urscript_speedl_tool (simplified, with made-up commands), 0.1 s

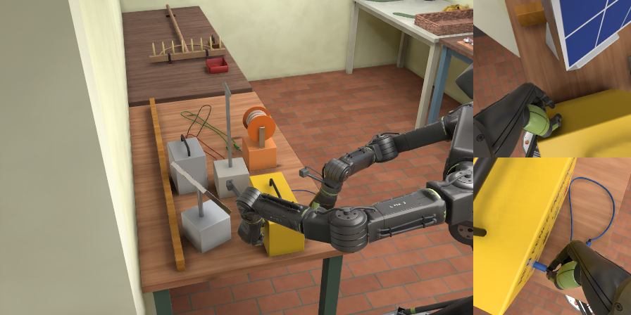R 216 1025 1172, -23 71 -67, -16 65 75, 0, tips 12 41 123, 17 49 125, 6 45 63, -10 43 56, -22 42 51. L 45 978 1135, 54 59 60, 60 -77 21, 6, tips 21 -35 122, 15 -68 126, 6 -44 75, -10 -40 66, -22 -39 59. Base. Camera 1891, -2 53 85, 100 3 0

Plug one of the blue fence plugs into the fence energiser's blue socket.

right: speedl(in_tool([0.002, -0.002, -0.003, 0.00, 0.00, 0.00]), a=5)
right: rq_move(255)
right: set_thumb([0.000, 0.000, 0.000])
right: set_index([0.000, 0.000, 0.000])
right: set_middle([0.000, 0.000, 0.000])
right: set_ring([0.000, 0.000, 0.000])
right: set_little([0.000, 0.000, 0.000])
left: speedl(in_tool([-0.003, 0.002, -0.002, 0.00, 0.00, 0.00]), a=5)
left: rq_move(183)
left: set_thumb([-0.016, 0.019, -0.005])
left: set_index([0.000, 0.000, 0.000])
left: set_middle([0.000, 0.000, 0.000])
left: set_ring([0.000, 0.000, 0.000])
left: set_little([0.000, 0.000, 0.000])
set_base([0.000, 0.000, 0.00])
